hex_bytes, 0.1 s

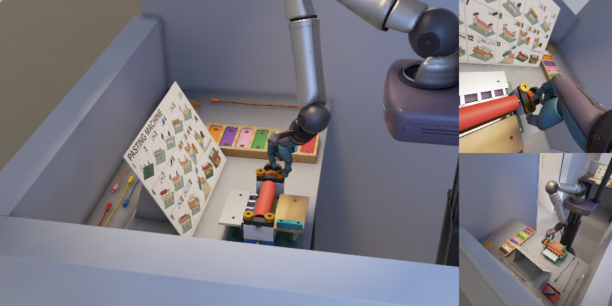R 109 1015 1486, 0 100 0, -54 0 84, 21, tips 15 22 124, 15 71 125, 6 44 74, -10 41 63, -21 39 59. Base. Camera 1156, -1 54 84, 100 3 0

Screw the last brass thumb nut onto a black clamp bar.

7F47F77E18027FA7C7AFE8057908007FD87B802800800800800800800800800800800800800
